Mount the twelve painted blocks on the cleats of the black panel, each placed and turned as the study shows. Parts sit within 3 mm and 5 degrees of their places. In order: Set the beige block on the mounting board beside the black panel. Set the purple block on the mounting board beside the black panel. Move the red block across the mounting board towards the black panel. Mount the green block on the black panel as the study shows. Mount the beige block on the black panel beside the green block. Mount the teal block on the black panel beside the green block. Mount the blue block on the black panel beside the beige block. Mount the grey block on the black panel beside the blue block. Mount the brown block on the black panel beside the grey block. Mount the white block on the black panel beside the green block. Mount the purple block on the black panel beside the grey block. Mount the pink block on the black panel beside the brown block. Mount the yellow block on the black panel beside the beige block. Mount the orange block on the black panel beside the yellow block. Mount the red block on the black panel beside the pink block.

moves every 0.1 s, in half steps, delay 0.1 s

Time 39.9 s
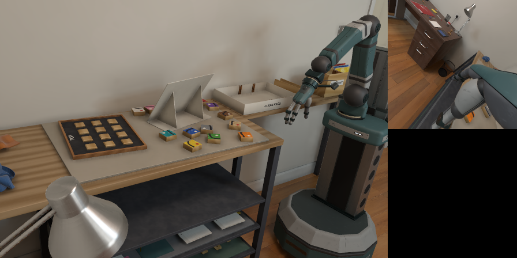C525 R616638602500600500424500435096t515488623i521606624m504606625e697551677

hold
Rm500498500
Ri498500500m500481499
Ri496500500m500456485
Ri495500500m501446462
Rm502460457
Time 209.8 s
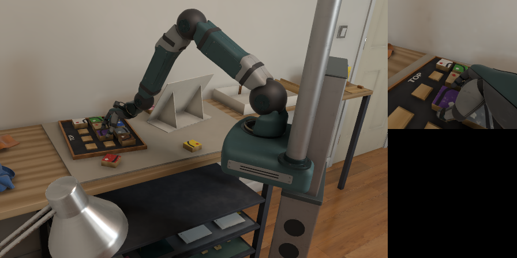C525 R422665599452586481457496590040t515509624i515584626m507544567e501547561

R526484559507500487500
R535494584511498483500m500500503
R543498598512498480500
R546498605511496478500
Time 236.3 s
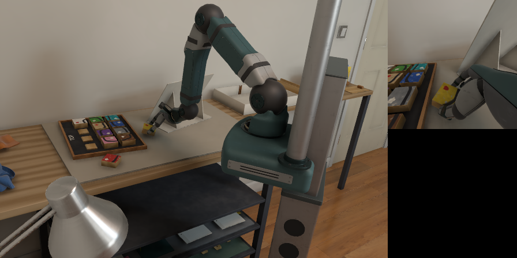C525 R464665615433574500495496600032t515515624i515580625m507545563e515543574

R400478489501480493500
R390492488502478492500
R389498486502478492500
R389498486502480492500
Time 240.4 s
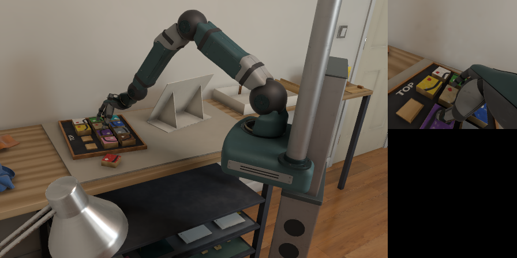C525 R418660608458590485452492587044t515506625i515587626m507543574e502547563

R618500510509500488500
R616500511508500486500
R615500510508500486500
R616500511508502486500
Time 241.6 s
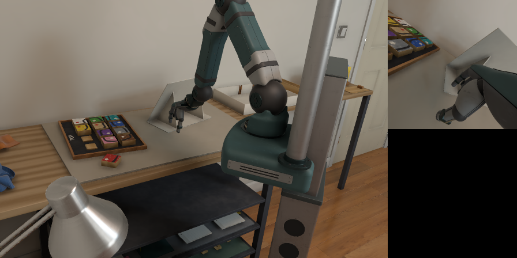C525 R494660615485599505456488589044t515506625i515587626m507543574e531527569

R620500514503512485500
R620500514503514485500
R620500514503514485500
R620502514501516486500
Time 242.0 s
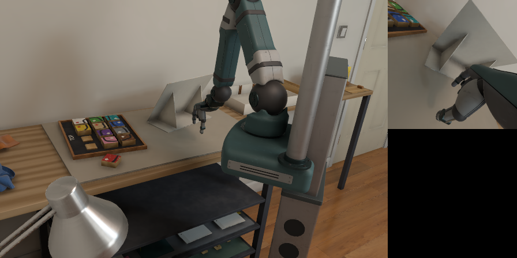C525 R519661618495600509463490592044t515506625i515587626m507543574e543525571

R621502516501516486500
R622500515500516484500
R622500515498516485500
R617500513497516486500
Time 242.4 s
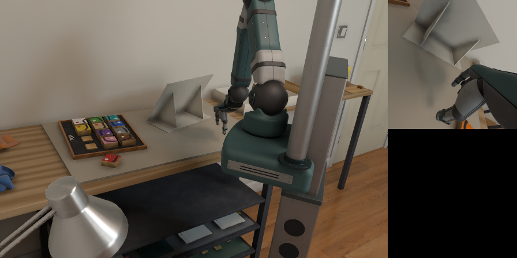C525 R544661620507599509473493596044t515506625i515587626m507543574e554523573

R608500513498516488500
R584500511499512489500
R556500506499506494500
R530500504500504496500
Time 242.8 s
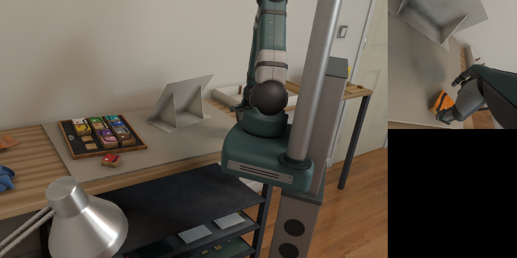C525 R565661622516598506483497598044t515506625i515587626m507543574e565523573

hold
hold
hold
hold
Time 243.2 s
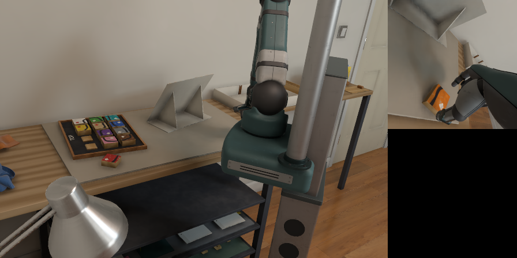C525 R569661623518598506484497599044t515506625i515587626m507543574e566523573

hold
R501516502
R499530503
R499534503
R500530500t500505500i500496500
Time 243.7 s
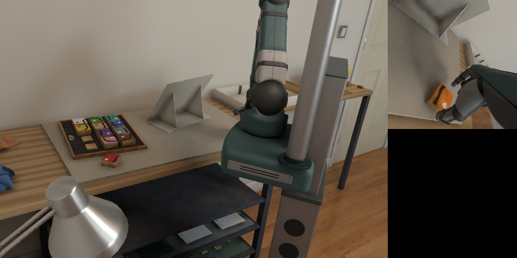C525 R569665623518598506484497599044t515506625i515587626m507543574e567526577

R499524498
R500516500i500496500
R500508500t500503500i500496500
R500502500t500503500i500495500
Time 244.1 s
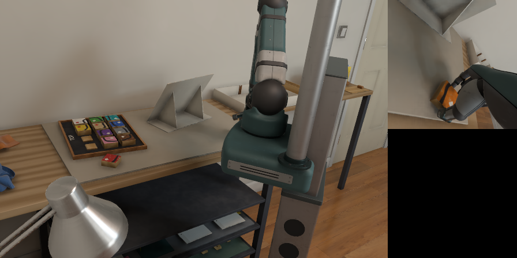C525 R569669623518598506484497599038t515511625i515583626m507543574e567530582

Rt500503500i500495500
Rt500503500i500499500
Ri500497500
Rt501506499i501493499m500500498
R498500501t501509499i501489499m500500497
R490500503499506507500t501509499m500500497
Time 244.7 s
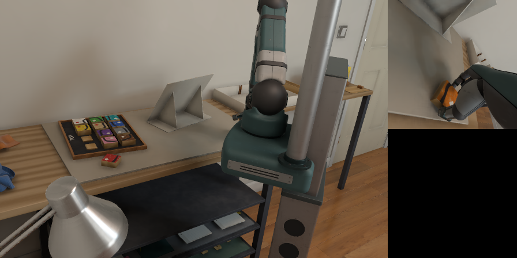C525 R569670623518598506484497599033t515513624i515579625m507543572e567531582

R479500507498516517500t501512499i501489499m500500497
R463498511499530530500m500500497
R449500515500540541500m500500497
R442500516505544545500
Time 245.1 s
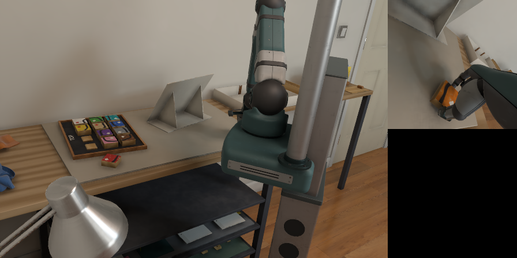C525 R563670625502600503501497600033t515513624i515578625m507544568e565531582

R440502515508544548500m500500497
R439504513514542550500
R440504511519540551500m500500497
R439506509526538554500
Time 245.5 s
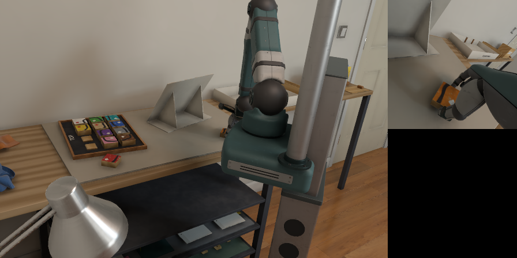C525 R549670628469594515534496594033t515513624i515578625m507544565e560534585

R443508509529532557500
R456508506526522547500t500511499m500501499
R470502503521514534500
R481488499512506518500
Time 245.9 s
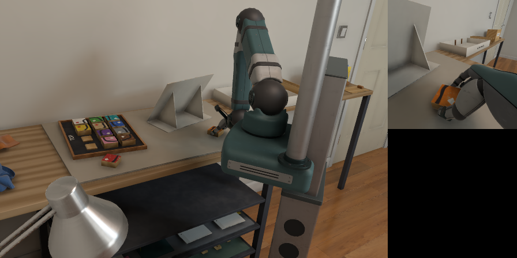C525 R537670631444573540554496584033t515513624i515578625m507544563e553546594

R485472497504500507500
R468454492500492500500
R443448484499484498500
R417464477500476496500
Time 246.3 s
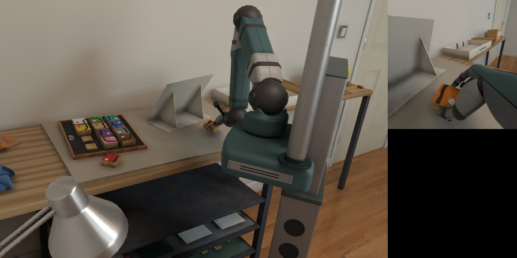C525 R531663630439568540552496585033t515513624i515578625m507545563e550544592

R399484471500470496500
R390494470498468496500
R387498469498468496500
R386500467498468496500
